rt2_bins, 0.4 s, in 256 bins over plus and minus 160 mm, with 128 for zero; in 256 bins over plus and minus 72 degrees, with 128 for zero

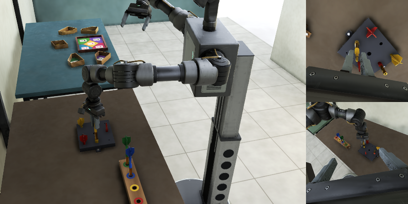R 403 -133 533, 38 69 -61, 87 -49 -1, 110. L 605 141 127, 0 0 -100, 66 -75 0, 19. Base. Camera 452 1421 1077, -8 -84 -54, -100 9 2

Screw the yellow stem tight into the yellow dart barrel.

0 128 128 128 128 128 128 0 128 128 127 128 128 219 212 128 128 128
